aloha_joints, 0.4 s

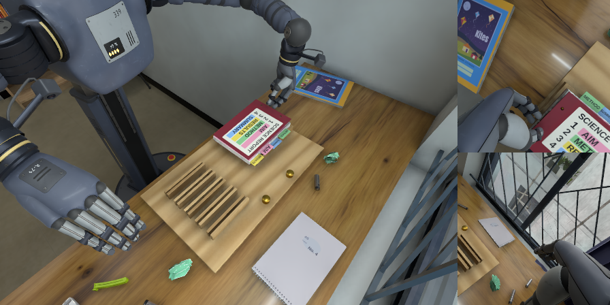R joints 83 94 -68 128 -105 61 -146, 459 -370 265, 18 1 -98, 98 8 18, 96, tips 15 -12 123, 21 106 124, 4 106 125, -13 107 122, -28 104 102. L joints 69 50 -73 94 87 -90 107, 504 209 82, -33 -65 -68, -27 -63 73, 13, tips 15 -33 124, 24 -61 126, 6 -61 125, -10 -40 66, -21 -39 59. Torso joints 706. Camera 714 -415 630, -33 53 -78, 87 50 -3
[1.202, 0.878, -1.277, 1.639, 1.512, -1.577, 1.865, 0.13, 0.015, -0.033, 0.124, 0.024, -0.061, 0.126, 0.006, -0.061, 0.125, -0.010, -0.040, 0.066, -0.021, -0.039, 0.059, 1.449, 1.645, -1.190, 2.241, -1.838, 1.061, -2.540, 1.00, 0.015, -0.012, 0.123, 0.021, 0.106, 0.124, 0.004, 0.106, 0.125, -0.013, 0.107, 0.122, -0.028, 0.104, 0.102, 0.706]

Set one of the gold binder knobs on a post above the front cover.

[1.187, 0.907, -1.273, 1.698, 1.514, -1.573, 1.892, 0.14, 0.015, -0.033, 0.125, 0.024, -0.061, 0.126, 0.006, -0.061, 0.125, -0.010, -0.041, 0.065, -0.021, -0.039, 0.060, 1.449, 1.645, -1.191, 2.241, -1.839, 1.061, -2.539, 1.00, 0.015, -0.012, 0.123, 0.021, 0.106, 0.124, 0.004, 0.106, 0.125, -0.013, 0.107, 0.122, -0.028, 0.104, 0.102, 0.706]
